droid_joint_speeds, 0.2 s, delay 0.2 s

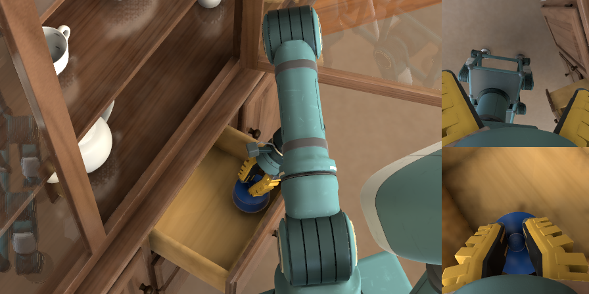R joints 107 52 -5 111 68 49 -10, 25 -504 612, 63 12 -77, 19 -98 0, 16. L joints -34 37 -1 106 -21 50 49, 461 -61 932, 0 0 -100, 0 -100 0, 87. Torso joints 18. Camera 365 183 2094, -18 -47 -87, -94 33 1

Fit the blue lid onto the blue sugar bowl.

[0.00, -0.01, 0.00, 0.01, 0.01, 0.00, -0.01, 0.51, 0.01, 0.00, 0.00, 0.00, 0.00, 0.00, -0.01, 0.00, 0.000]
